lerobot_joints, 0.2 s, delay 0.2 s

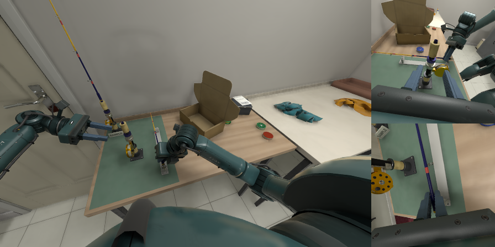R joints 28 21 -43 118 -143 88 59, 418 -17 60, 31 43 -85, 4 -90 -43, 10. L joints 55 41 -46 68 -55 87 -82, 523 168 172, -14 -91 -39, -99 16 -1, 46. Torso joints 382. Base. Head -17 41. Camera 110 -25 518, 72 -22 -66, -30 -95 0
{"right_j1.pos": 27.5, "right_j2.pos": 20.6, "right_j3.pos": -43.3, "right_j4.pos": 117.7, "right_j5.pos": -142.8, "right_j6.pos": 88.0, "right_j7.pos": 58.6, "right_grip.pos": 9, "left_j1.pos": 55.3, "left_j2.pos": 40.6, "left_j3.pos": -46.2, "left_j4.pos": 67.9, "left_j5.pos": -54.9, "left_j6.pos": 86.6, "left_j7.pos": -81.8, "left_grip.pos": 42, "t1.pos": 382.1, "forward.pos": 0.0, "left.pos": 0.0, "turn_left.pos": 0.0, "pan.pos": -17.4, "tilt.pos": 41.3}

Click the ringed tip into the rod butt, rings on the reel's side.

{"right_j1.pos": 27.2, "right_j2.pos": 29.3, "right_j3.pos": -32.8, "right_j4.pos": 117.2, "right_j5.pos": -113.7, "right_j6.pos": 78.2, "right_j7.pos": 31.8, "right_grip.pos": 0, "left_j1.pos": 58.5, "left_j2.pos": 40.1, "left_j3.pos": -47.4, "left_j4.pos": 67.7, "left_j5.pos": -56.6, "left_j6.pos": 88.2, "left_j7.pos": -79.7, "left_grip.pos": 39, "t1.pos": 382.1, "forward.pos": 0.1, "left.pos": -0.1, "turn_left.pos": 0.0, "pan.pos": -17.4, "tilt.pos": 41.3}
